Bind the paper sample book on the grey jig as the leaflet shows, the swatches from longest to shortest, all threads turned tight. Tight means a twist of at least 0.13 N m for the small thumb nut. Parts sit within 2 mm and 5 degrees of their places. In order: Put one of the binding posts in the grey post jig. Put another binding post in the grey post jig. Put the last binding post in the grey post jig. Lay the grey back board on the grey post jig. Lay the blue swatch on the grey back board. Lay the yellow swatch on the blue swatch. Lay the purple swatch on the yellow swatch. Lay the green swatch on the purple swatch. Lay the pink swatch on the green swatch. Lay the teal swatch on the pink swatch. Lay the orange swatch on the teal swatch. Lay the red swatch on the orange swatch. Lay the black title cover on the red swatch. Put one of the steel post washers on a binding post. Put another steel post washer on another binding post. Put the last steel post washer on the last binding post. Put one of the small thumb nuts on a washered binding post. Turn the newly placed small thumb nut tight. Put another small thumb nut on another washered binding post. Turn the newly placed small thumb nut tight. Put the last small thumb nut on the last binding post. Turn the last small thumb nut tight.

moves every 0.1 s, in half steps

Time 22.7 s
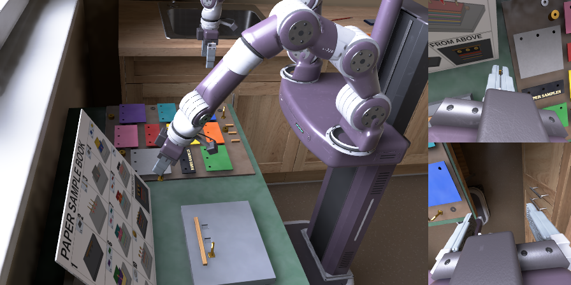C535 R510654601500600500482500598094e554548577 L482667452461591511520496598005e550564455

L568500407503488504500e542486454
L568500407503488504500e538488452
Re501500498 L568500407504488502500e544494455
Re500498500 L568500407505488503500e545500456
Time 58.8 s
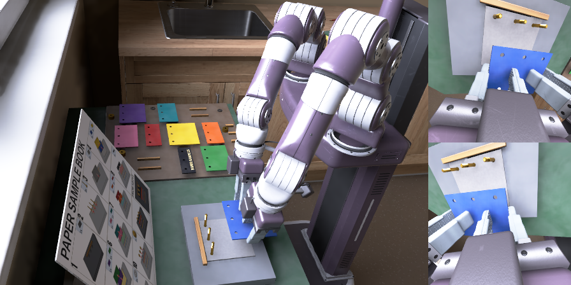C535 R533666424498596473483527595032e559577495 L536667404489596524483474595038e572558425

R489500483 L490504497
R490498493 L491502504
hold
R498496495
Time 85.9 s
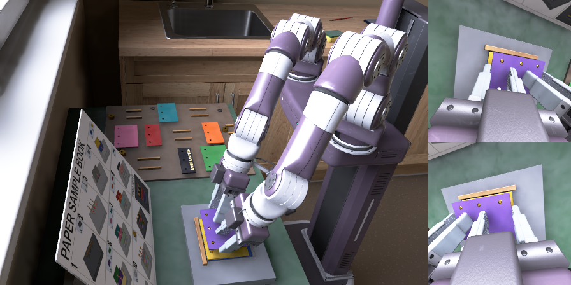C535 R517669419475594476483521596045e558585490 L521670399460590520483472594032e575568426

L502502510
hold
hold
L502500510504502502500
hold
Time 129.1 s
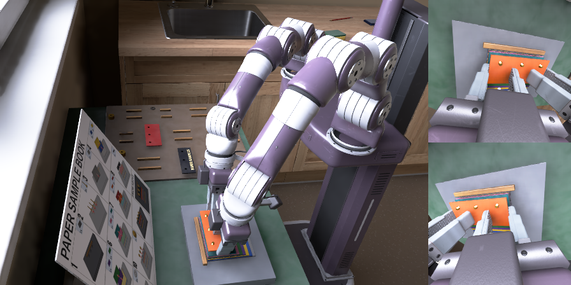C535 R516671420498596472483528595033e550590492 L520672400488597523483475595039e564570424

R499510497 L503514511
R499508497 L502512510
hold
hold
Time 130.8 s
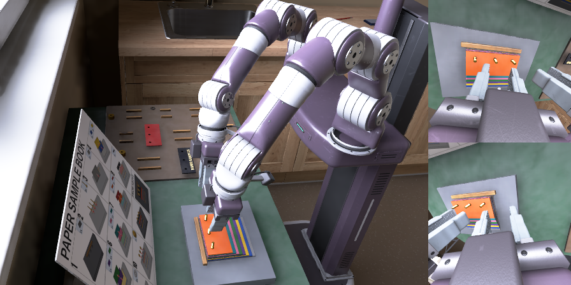C535 R509662435497595470483529594037e548576502 L514663412487596524483474595037e564563431

R457508597501502503500 L456510594500498504500
R456510599503500504500 L455508596500500504500
R455512600503500504500 L456510599500500504500
R455510600500502504500 L454508598500498504500
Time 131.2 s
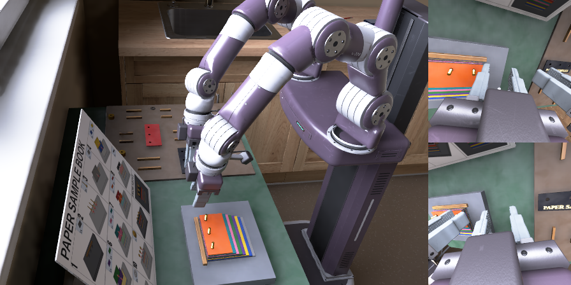C535 R499664455494595470482528594037e543569512 L505666432485596523483475595037e559562441

R457510601500502504500 L457510597500498504500
R457512601503500504500 L456510599502498505500
R457512597503500504500 L458508595502500505500
R457512597503502504500 L456508594500500504500
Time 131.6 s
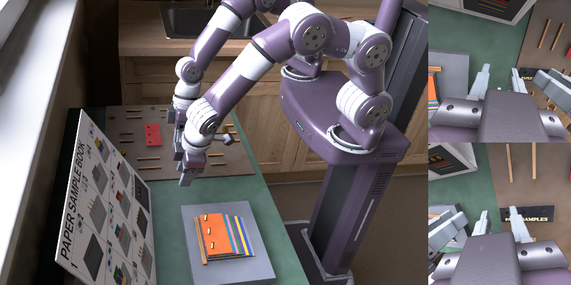C535 R490667476491595470482528594037e538566523 L495668452482596523483475595037e554564451

R457510597503502504500 L455510596500498504500
R457510597502502505500 L455508596501498507500
R454510598 L455510596
R456510599501500503500 L454508598502500505500
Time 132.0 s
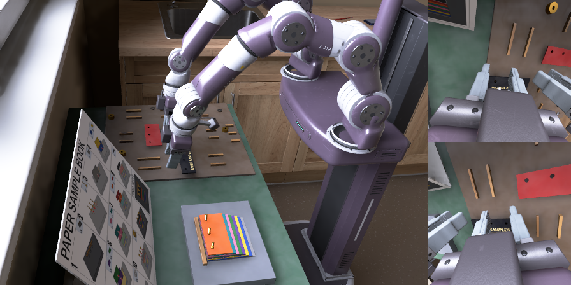C535 R480669497488595471483527595037e533566533 L486671473480595522482475595037e548567462

R453512600501500503500 L454510598500500504500
R454512598502502505500 L454510598500498504500
R459512593 L458508591502498505500
R464508583503502504500 L463506580502500505500
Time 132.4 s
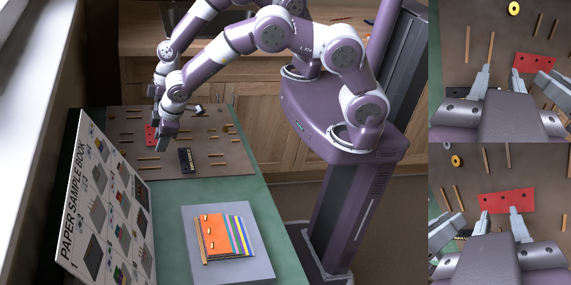C535 R470672518486595471482527595037e527569545 L476673493477595521482475595037e542573473

R473506560 L472506560
R480504539501500503500 L482504540501500503500
R490502520 L490500520
hold
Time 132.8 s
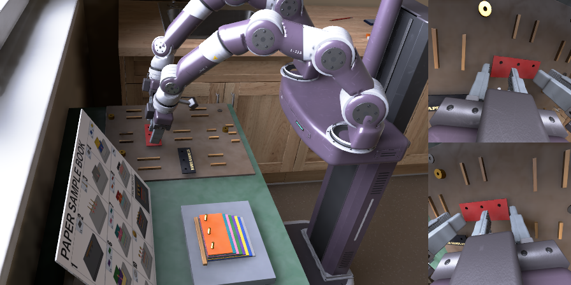C535 R466674528485595471482526595037e525571550 L472675503476595521483475595037e540577478

hold
hold
R504504497 L502506501
R503512495499502502500 L501514503501500503500
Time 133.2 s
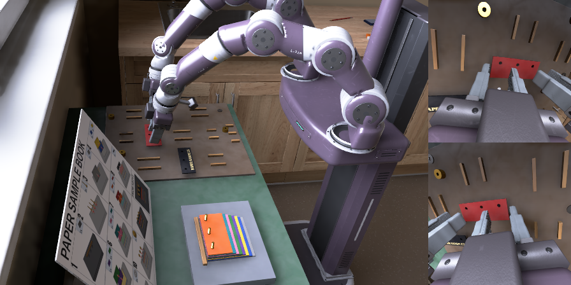C535 R466674527485595471482526595037e525571550 L471675503476595521483474595037e540578478

R505522491 L502522505
R506526489 L501528507
R505524491 L501524507
R503516495 L500514504
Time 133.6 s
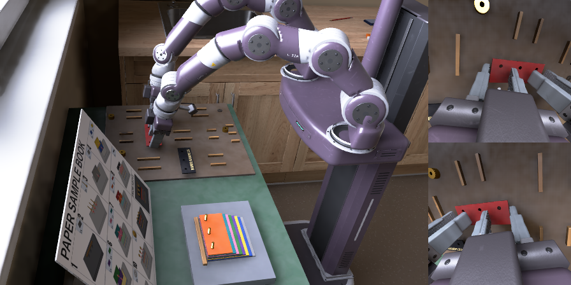C535 R466679526484594471483526595037e523575549 L471680504475594521483474595037e538582480

R503506495 L502506505
R503500495 L502502505
R503498495
L503498504502500501500
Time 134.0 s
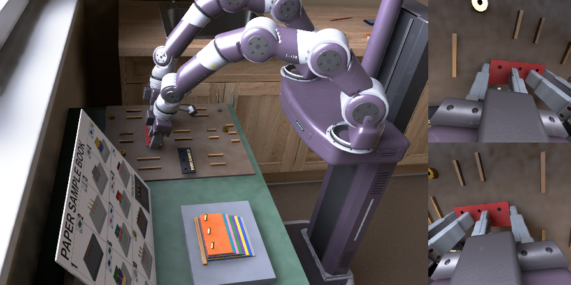C535 R466680525484594471483526595038e523575548 L471682505475594521483474595038e538582480

R503496495 L502496505
R503490495 L500490504
R503474495 L501472503
R504458493 L504456502
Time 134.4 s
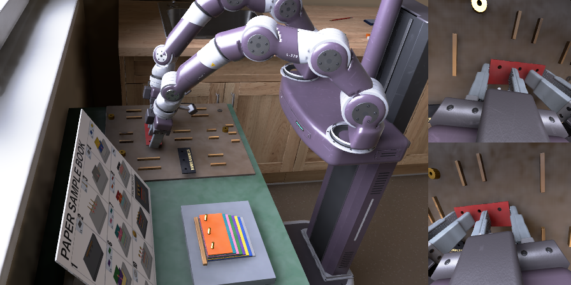C535 R466678525483595472483525595038e524574548 L471679505475594521483474595038e539581480

R512450481 L509448491
R521452468e528474485 L519450476e524470483
R535466441 L533466449e531468471
R548480417 L547482427e532466460
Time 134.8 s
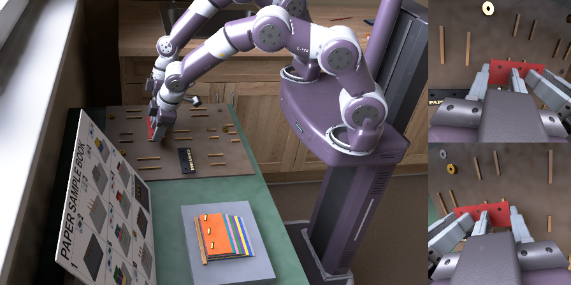C535 R470670519483595472483525595038e530568545 L475671499474594521483474595038e544573476

R557488403 L554488413e533464454
R561492399498500499500 L559494407e534470452
R561492399 L559494407e534474452
R560494401 L559496411e534478452
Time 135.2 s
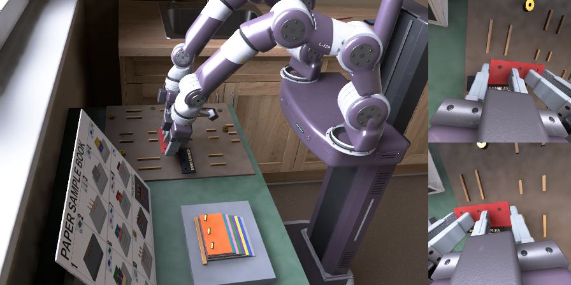C535 R482668499483595473484525596038e536564534 L486669479474594522483473595038e552566465

R558494401 L559496411
R558492401 L558496410
R559492398 L558496409
R562492397 L561496408499500497500
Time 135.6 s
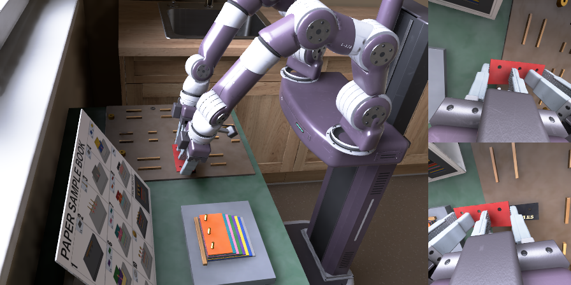C535 R494667478483595473484525596038e542563523 L498668459474594522483473595038e560562455

R561492399 L562496410
R558492401 L558496413
R558492401 L558496413
R559492400 L558494413
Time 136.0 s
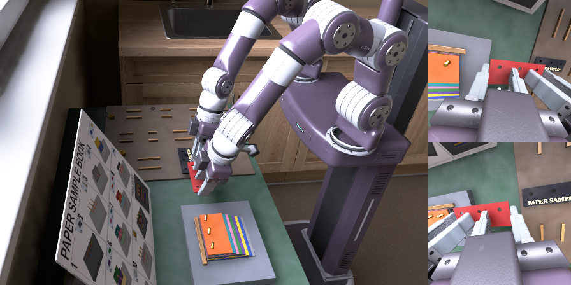C535 R506666458483595473484524596038e549565512 L510667439474594522483474595038e567561446

R561492399 L561496412
R562490397 L562496410
R559490398 L559496411
R558492401 L557496415
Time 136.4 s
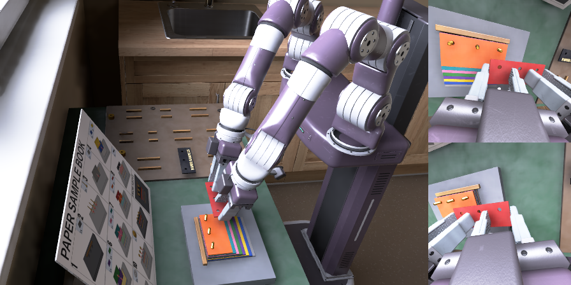C535 R518665438483595473484524596038e556570501 L522666418474594522483474595038e573561437

R551492409 L553498424
R543494421 L543500434
R521498446 L521502459
R503502468496498500500 L503504481
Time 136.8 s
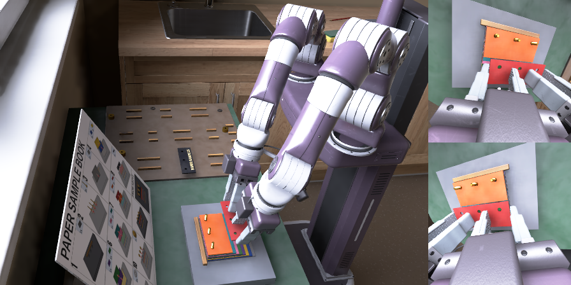C535 R526665422483595473484524596038e560577494 L530666403474594521483474595038e576562429

R492500485 L494506499
R493498492 L493504505500500500500
R497498494
hold
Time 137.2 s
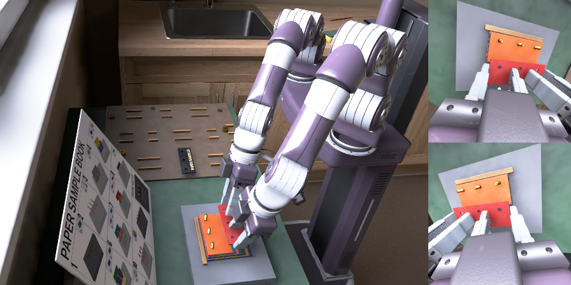C535 R524666421484595473483524596038e559579493 L529667402474595520483475595038e575563428

hold
hold
R492494494 L492500507
R481494493 L481502506
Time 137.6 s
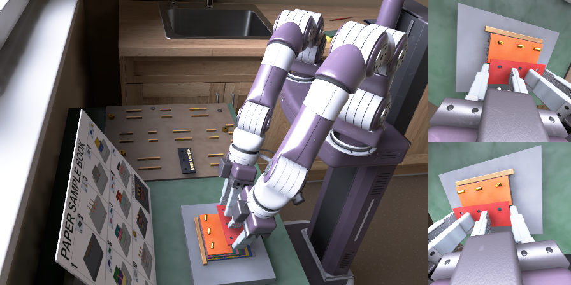C535 R523666421484595473483524595038e559580492 L527667401474595520483475595038e575564428

R470496489 L470502502
R463498488 L462502500
R468498488 L465502502
R476498490 L473502504
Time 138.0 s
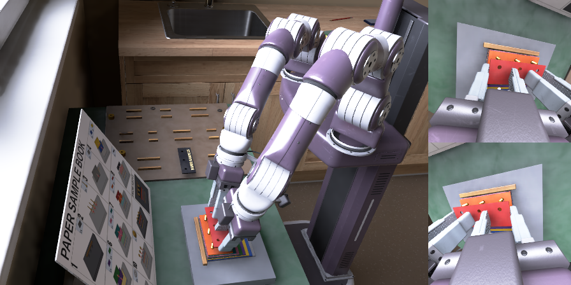C535 R516667419484595473483524596039e555584492 L520668400475595520483475595039e571566427

R484498492 L486504506
R492500494 L492506507
R497502494 L496506507
R498502495 L498506508
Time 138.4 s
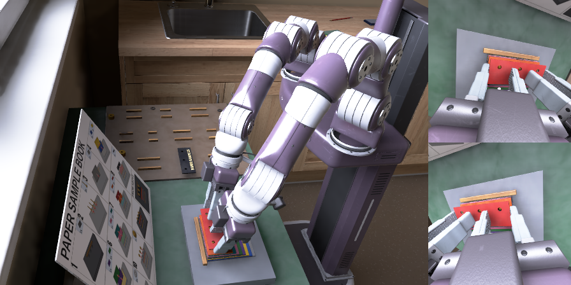C535 R514668419484595473483524596038e554587491 L518669399474595520483475595038e569568426

R500502496 L500506509
R502502496 L502504510
hold
hold
hold
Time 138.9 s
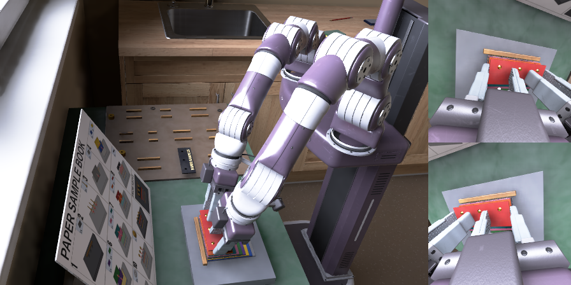C535 R514669419484595473483524596038e553588491 L518670399474595520483475595038e569569425

R503500495 L502506510
R503506495 L502510510
R503508495 L502510510
R503504495 L502510510
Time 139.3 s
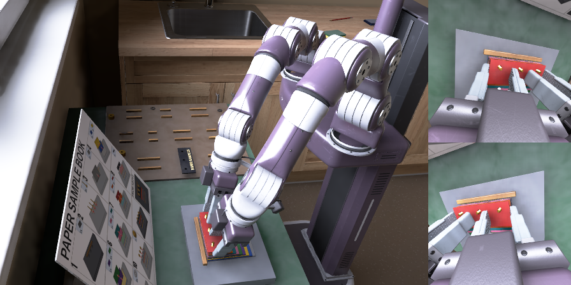C535 R514671419484595473483524596038e553589491 L518672399474595520483475595039e568570425

R504500497
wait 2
R503494495
hold
L503500508
R503496499 L503500506
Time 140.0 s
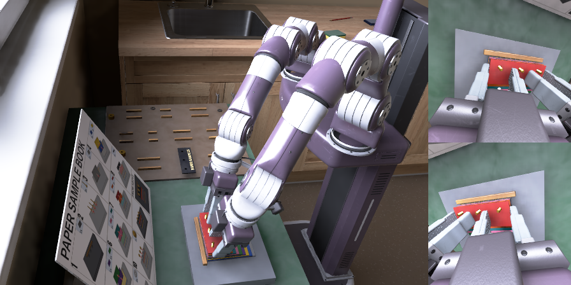C535 R514671419483595473483524596038e553589491 L518673399474595520483475595038e568570425

R501496503 L504500505
R499494506 L504498500
R500492509 L505494496
R501482512 L504482493
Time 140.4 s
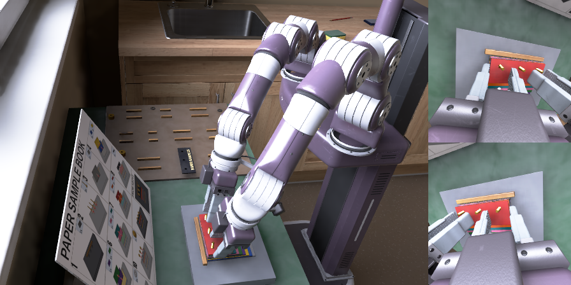C535 R514671420484595472483525595037e553587492 L518672399475594521483474595037e568570424

R500466509 L503468495
R500450509 L501448498
R498438512 L501438507
R494448533 L496448529
